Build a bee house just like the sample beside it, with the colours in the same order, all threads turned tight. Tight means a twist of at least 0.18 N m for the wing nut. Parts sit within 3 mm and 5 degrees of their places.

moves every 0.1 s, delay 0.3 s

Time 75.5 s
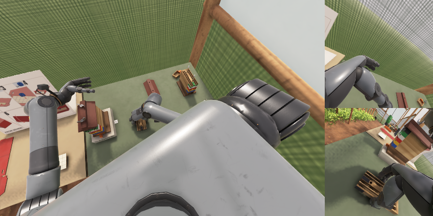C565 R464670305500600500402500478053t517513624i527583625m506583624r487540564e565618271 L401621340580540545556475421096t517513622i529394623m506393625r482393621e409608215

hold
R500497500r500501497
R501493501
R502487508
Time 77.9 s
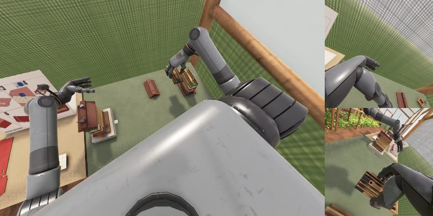C565 R526627369498600500406498467053t517512624i527582624m506582624r487542557e585598302 L401621340580540545556475421096t517513622i529394623m506393625r482393621e409608215

R526496502e514485497
R513500501
R503503500
hold
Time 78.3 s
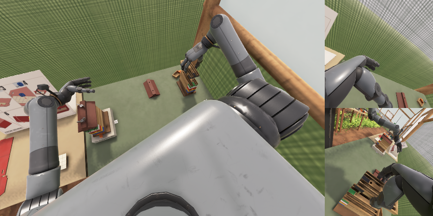C565 R544622371499600500406499466053t517512624i527582624m506582624r487542557e595589301 L401621340580540545556475421096t517513622i529394623m506393625r482393621e408608215

hold
hold
R500500499501500500500
R500501499502499500500
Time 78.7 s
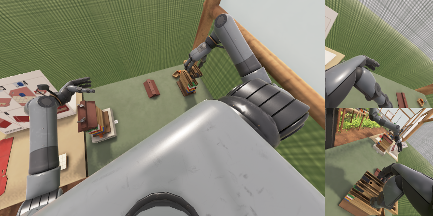C565 R546622371499600500406499466053t517512624i527582624m506582624r487542557e595589301 L401621340580540545556475421096t517513622i529394623m506393625r482393621e409608214

R500503499
R500504499501500500500
R500505499
R500505500
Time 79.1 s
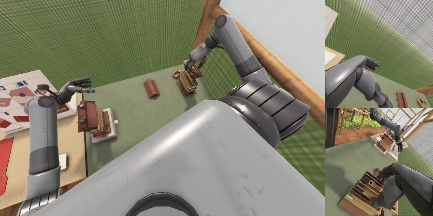C565 R546623371499600502406500465053t517512624i527582624m506582624r487542557e595589300 L401621340580540545556475421096t517513622i529394623m506393625r482393621e409608215

R500505500
R500504500
R500503500
hold
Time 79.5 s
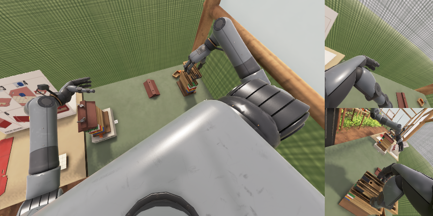C565 R546625371499600502406500466053t517512624i527582624m506582624r487542557e595590299 L401621340580540545556475421096t517513622i529394623m506393625r482393621e409608215

hold
hold
R500505500
R500511500
R500518499
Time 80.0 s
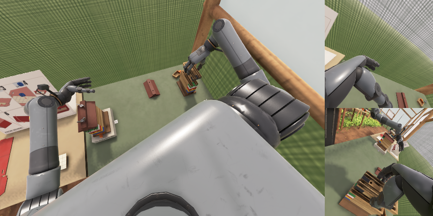C565 R546626371499600502406500466053t517512624i527582624m506582624r487542557e595590299 L401621340580540545556475421096t517513622i529394623m506393625r482393621e409608215

R500523499
R500522500
R500516500t501511499i500495500m500495499r500501499
R499510500t500504500i500498500m500498500r500501500
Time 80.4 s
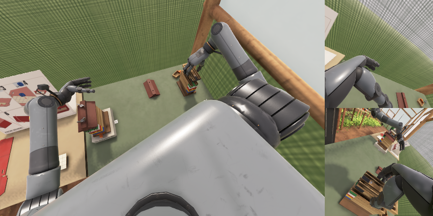C565 R546632371499600502406500466053t517512624i527582624m506582624r487542557e594592298 L401621340580540545556475421096t517513622i529394623m506393625r482393621e409608215

R500505500t500499500i500501500m500501500r500499500
Rt500499500i500501500m500501500r500499501
Rt500498500i500502500m500502500
Rt500498500i500502500m500502500
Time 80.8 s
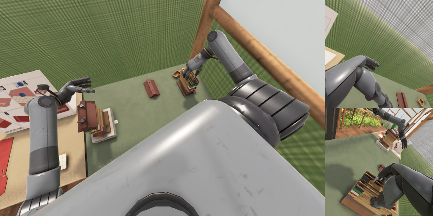C565 R546638371499600502406500466054t517512624i527582625m506582625r486543557e593593298 L401621340580540545556475421096t517513622i529394623m506393625r482393621e409608214

Rt500494500i501505500m500505500r500500501
Rt500493500i501506500m500506500r500499505
Rr500498506
Rr500499506
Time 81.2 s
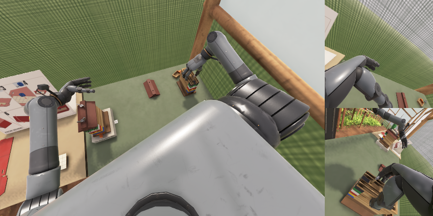C565 R546639371499600502406500466058t516509624i527584625m506584625r487542557e593593298 L401621340580540545556475421096t517513622i529394623m506393625r482393621e409608215

R500499500r500500504
R500494500r500500503
R497488499501500500500
R492483499502500501500
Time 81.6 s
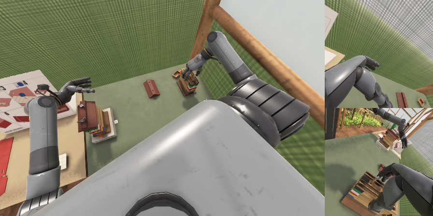C565 R546639371499600502406500466070t516503624i528590625m506590625r487540563e593593298 L401621340580540545556475421096t517513622i529394623m506393625r482393621e409608215

R483483499505500501500t501504500i500495500m500496500
R471488498510500501500t501509500i499489500m500490500
R460494497513500502500t500511500i499488500m500488500
R453500498515499504500t500511500i499494500m500489500
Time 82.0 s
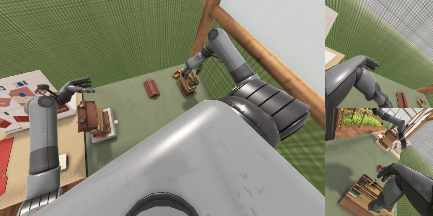C565 R544633371498600505406500466071t516503624i528590625m506590625r487540566e594593297 L401621340580540545556475421096t517513622i529394623m506393625r482393621e409608215

R449504498513499505500t500509500i500495500m500495500
R448508499508499504500t500503500i500496500m500497500
R449511500502499503500t500502500
R451513501496499502500t500502500m500497500
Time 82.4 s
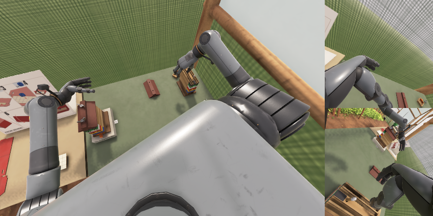C565 R526632371495597524406503465047t517515624i526579625m506577625r487540566e591598295 L401621340580540545556475421096t517513622i529394623m506393625r482393621e409608215

R453516502491499500500t500500499m500499500
R455520502488499497500t500501500
R457523502487500496500
R461527502488500495500
